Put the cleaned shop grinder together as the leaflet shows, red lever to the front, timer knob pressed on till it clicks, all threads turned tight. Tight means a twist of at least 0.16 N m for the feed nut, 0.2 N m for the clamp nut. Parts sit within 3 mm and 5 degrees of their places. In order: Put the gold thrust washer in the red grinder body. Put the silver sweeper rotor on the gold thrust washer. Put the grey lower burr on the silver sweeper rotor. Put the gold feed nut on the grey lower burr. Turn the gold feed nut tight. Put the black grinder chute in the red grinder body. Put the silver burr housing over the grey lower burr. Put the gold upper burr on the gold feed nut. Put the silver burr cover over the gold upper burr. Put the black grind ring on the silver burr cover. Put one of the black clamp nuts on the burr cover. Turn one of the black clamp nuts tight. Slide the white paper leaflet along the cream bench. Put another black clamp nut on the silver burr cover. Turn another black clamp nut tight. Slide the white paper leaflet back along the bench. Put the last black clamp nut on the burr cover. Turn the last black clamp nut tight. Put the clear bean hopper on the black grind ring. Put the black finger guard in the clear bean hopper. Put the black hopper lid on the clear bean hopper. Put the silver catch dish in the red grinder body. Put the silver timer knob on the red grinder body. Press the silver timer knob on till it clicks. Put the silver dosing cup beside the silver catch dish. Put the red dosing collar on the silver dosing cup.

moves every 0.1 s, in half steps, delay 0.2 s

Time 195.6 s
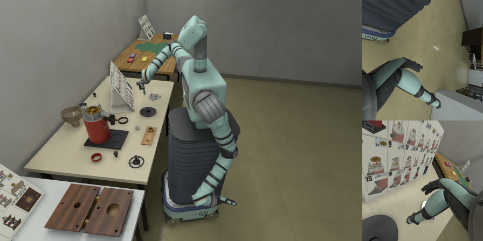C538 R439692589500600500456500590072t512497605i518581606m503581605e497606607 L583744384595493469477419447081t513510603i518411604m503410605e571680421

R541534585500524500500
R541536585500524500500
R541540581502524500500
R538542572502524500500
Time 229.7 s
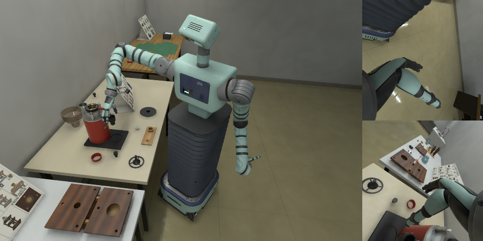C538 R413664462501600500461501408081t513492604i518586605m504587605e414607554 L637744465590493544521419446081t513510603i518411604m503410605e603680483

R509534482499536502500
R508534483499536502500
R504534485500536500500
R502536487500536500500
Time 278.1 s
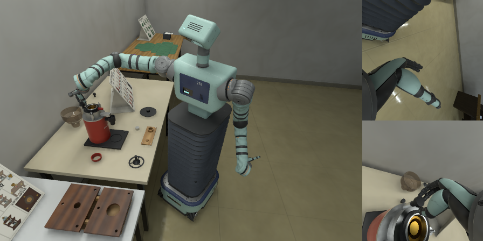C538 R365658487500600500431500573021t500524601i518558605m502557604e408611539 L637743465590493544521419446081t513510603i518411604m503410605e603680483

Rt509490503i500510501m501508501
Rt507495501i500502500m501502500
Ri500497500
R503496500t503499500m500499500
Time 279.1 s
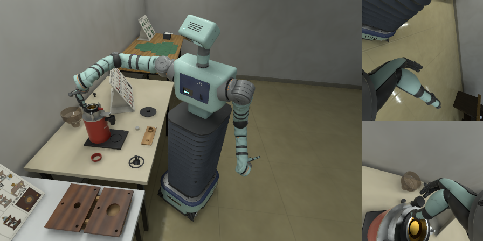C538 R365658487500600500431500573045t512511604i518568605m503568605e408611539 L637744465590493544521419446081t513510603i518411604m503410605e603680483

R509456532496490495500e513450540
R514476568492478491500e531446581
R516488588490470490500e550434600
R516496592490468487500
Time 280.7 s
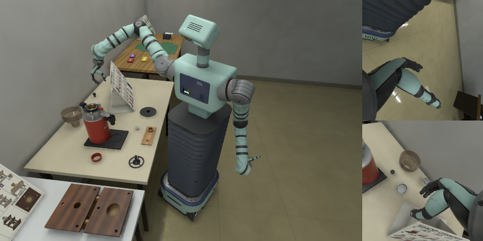C538 R376652551540592500408540499045t512511604i518568605m503568605e443573575 L637744465590493544521418446081t513510603i518411604m503410605e603680483

R511502561502474487500
R509498544503480490500
R505498524504488495500
R502498507
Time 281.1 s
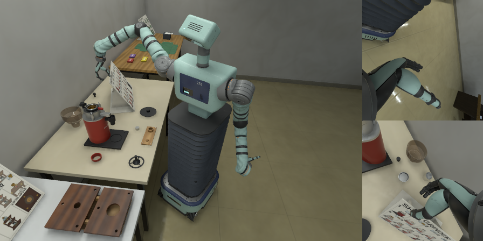C538 R378653566548587510415549482045t512511604i518568605m503568605e444576577 L637743465590493544521418446081t513510603i518411604m503410605e603680483

hold
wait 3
R500496497
hold
hold
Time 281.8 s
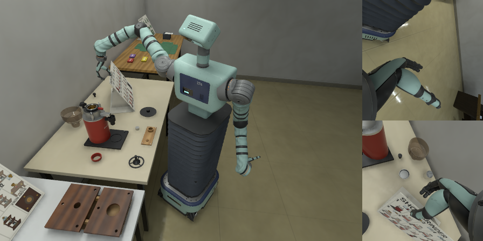C538 R378653567548587511415550481045t512511604i518568605m503568605e443576576 L637743465590493544521418446081t513510603i518411604m503410605e603680483

R508512499
R516526502
R520530503
R522530504
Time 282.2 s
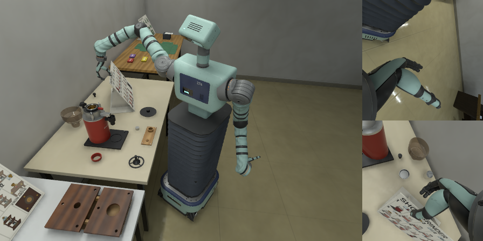C538 R379656567548587511415550481045t512511604i518568605m503568605e443576577 L637743465590493544521418446081t513510603i518411604m503410605e603680483

R519528504
R516526502
R510514500
hold
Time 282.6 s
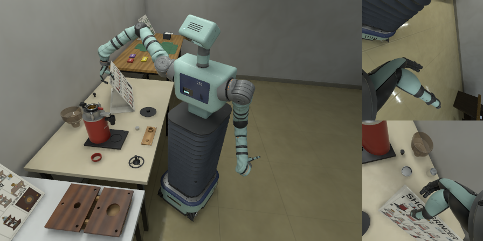C538 R383663568548587511415550481045t512511604i518568605m503568605e444576577 L637743465590494544521418446081t513510603i518411604m503410605e603680483

hold
R503496500t500503500i500497500m500498500
Rt500505500i500495500m500495500
hold
Rt500504500i500495500m500495500
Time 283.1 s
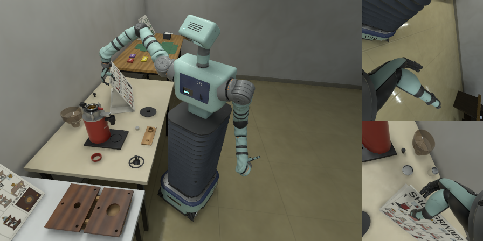C538 R384664568548587511415550481042t512512604i518566605m503567605e444576577 L637743465590493544521418446081t513510603i518411604m503410605e603680483

Rt500504500i500496500m500496500
Rt500504500i500496500m500496500
Rt500504500i500496500m500496500
Rt500504500i500496500m500496500
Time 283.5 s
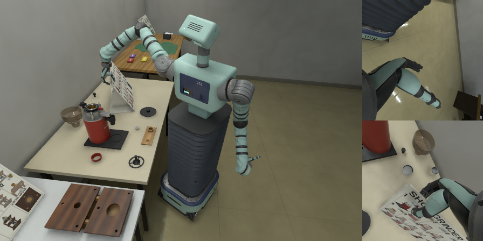C538 R384664568548587511415550481032t513517604i518561605m503561605e444576577 L637743465590493544521418446081t513510603i518411604m503410605e603680483

Rt500504500i500496500m500496500
Rt500504500i500496500m500496500
Rt500504500i500496500m500496500
Rt500504500i500496500m500496500
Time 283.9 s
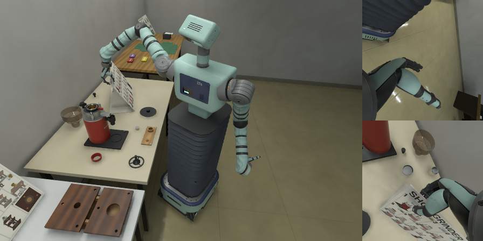C538 R384664568548587511415550481023t513521604i518556605m503556605e444576577 L637743465590493544521418446081t513510603i518411604m503410605e603680483

Rt500504500i500496500m500496500
Rt500504500i500496500m500496500
Rt500504500i500496500m500496500
Rt500504500i500495500m500495500
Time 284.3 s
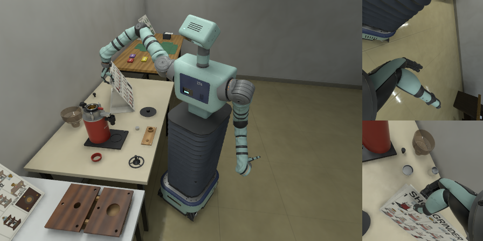C538 R384664568548587511415550481013t513526604i518551605m503551605e444576577 L637743465590493544521418446081t513510603i518411604m503410605e603680483

Rt500504500i500495500m500495500
Rt500504500i500495500m500495500
Rt500504500i500495500m500495500
Rt500505500m500501500
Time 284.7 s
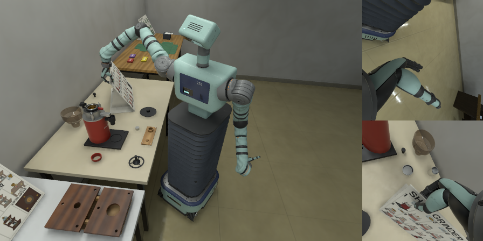C538 R384664568548587511415550481004t513530604i518546605m503546605e444576577 L637743465590493544521418446081t513510603i518411604m503410605e603680483

Rt500503499i500497499m500499499
Rt501511496i499493497m500496498
R501498498t502518492i499488494m501493497
Rt502519491i499487493
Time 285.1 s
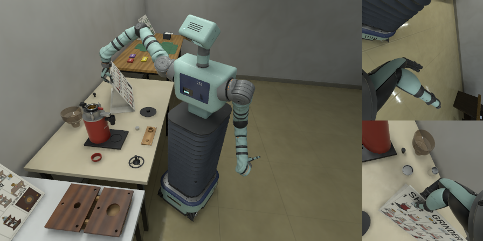C538 R384664568548587511415550481000t513532605i518544606m503545605e444576577 L637743465590493544521418446081t513510603i518411604m503410605e603680483

Rt502520491i498486494m501493497
Ri496487494
hold
hold
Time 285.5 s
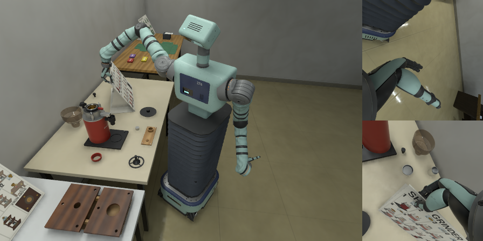C538 R384664568548587511415550481000t514532604i522542605m504543605e444576577 L637743465590493544521418446081t513510603i518411604m503410605e603680483

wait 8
R502496494
R507496478
R511496458
R513496447t503521491i496487494
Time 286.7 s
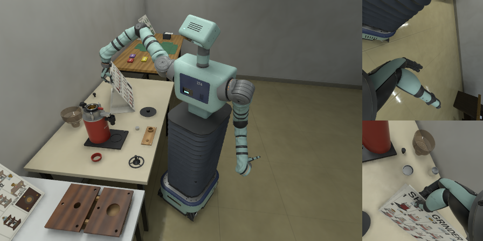C538 R385664566548587511415550481000t514532604i520542605m504543605e444576577 L637743465590493544521418446081t513510603i518411604m503410605e603680483

R513496442
R513496442498500499500
R513496442
R513496442e492504497
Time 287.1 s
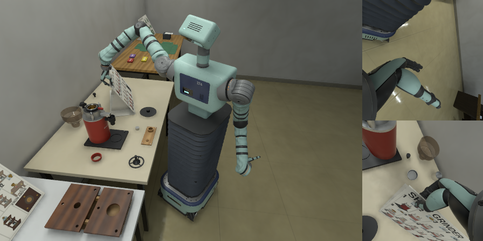C538 R387664554548587511415550481000t513533604i517543605m504544605e443574575 L637743465590493544521418446081t513510603i518411604m503410605e603680483

R513496442
R515496444
R515498444
R515496444
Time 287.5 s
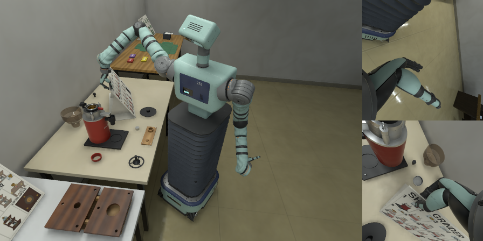C538 R390664542548587511415550481000t513533604i517543605m504544605e441575574 L637743465590493544521418446081t513510603i518411604m503410605e603680483

R515496444
R514498448
R511496456
R508496473
